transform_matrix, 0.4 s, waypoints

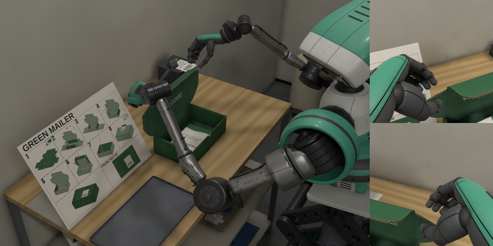R 636 -150 1050, 14 54 -83, 99 -4 14, 30, tips 15 24 124, 21 69 125, 4 70 126, -12 70 122, -27 72 109. L 631 146 1054, 10 -55 -83, -99 1 -12, 26, tips 15 -27 125, 21 -68 125, 4 -68 126, -12 -69 121, -27 -71 110. Base. Camera -186 1189 1954, 44 -67 -60, -84 -54 -1
right matrix: -0.041 0.989 0.140 0.636 0.841 -0.041 0.540 -0.150 0.540 0.140 -0.830 1.050; gripper: 0.030; thumb: 0.015 0.024 0.124; index: 0.021 0.069 0.125; middle: 0.004 0.070 0.126; ring: -0.012 0.070 0.122; little: -0.027 0.072 0.109
left matrix: -0.073 -0.992 0.100 0.631 -0.836 0.006 -0.549 0.146 0.544 -0.124 -0.830 1.054; gripper: 0.026; thumb: 0.015 -0.027 0.125; index: 0.021 -0.068 0.125; middle: 0.004 -0.068 0.126; ring: -0.012 -0.069 0.121; little: -0.027 -0.071 0.110
base: 0.000 0.000 0.000

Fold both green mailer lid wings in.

right matrix: -0.054 0.994 0.099 0.647 0.824 -0.012 0.566 -0.149 0.564 0.112 -0.818 1.045; thumb: 0.015 0.025 0.124; index: 0.021 0.070 0.125; little: -0.028 0.071 0.109
left matrix: -0.088 -0.991 0.103 0.641 -0.831 0.016 -0.556 0.141 0.549 -0.134 -0.825 1.058; gripper: 0.028; thumb: 0.015 -0.025 0.125; index: 0.021 -0.068 0.126; middle: 0.004 -0.069 0.126
